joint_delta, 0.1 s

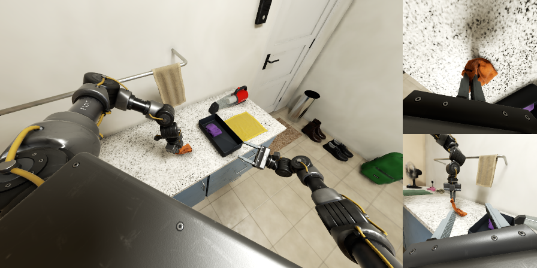R joints 41 14 -48 44 -63 48 158, 539 -10 439, 0 100 9, 93 -3 38, 70. L joints 77 47 -116 108 -56 -24 64, 433 334 354, 9 1 -100, 99 12 9, 6. Torso joints 938. Base. Head 25 52. Camera 119 32 1039, 56 26 -79, 42 -91 0

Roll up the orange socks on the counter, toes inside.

R501500499499500501500500 L540512513510471531475497 B500500500 E499500
